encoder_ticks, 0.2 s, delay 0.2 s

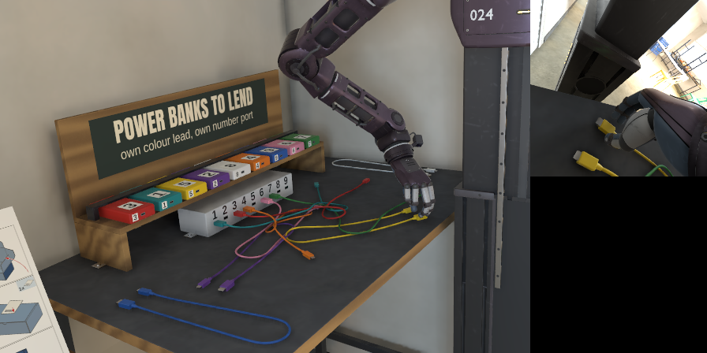R joints -9 62 -117 99 89 53 -72, -78 -217 863, 0 0 -100, 54 84 0, 22, tips 13 22 105, 20 57 105, 6 56 105, -8 34 55, -18 33 50. Torso joints 871. Base. Camera 1058 238 1322, -76 -58 -29, -59 81 -9
1946,2757,713,3176,3064,2656,1224,22,13,22,105,20,57,105,6,56,105,-8,34,55,-18,33,50,871,0,0,2048

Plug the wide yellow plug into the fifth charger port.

1946,2741,718,3149,3063,2651,1240,22,13,22,105,20,57,105,5,57,105,-8,34,55,-18,33,50,871,0,0,2048
